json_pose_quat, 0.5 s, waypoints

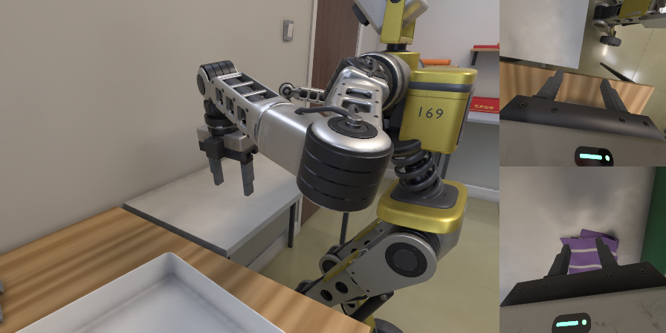R 490 -269 58, 0 4 -100, 4 -100 -4, 47. L 223 369 159, 0 -17 -98, -100 1 0, 70. Base. Camera -150 805 413, 57 -75 -35, -79 -61 1
{"right": {"position": [0.490, -0.269, 0.058], "rotation": [0.018, -1.000, -0.022, 0.000], "gripper": 0.047}, "left": {"position": [0.223, 0.369, 0.159], "rotation": [0.060, 0.702, -0.707, 0.063], "gripper": 0.070}, "base": [0.000, 0.000, 0.000]}

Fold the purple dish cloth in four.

{"right": {"position": [0.499, -0.253, 0.037], "rotation": [0.003, -0.999, -0.039, -0.001]}}
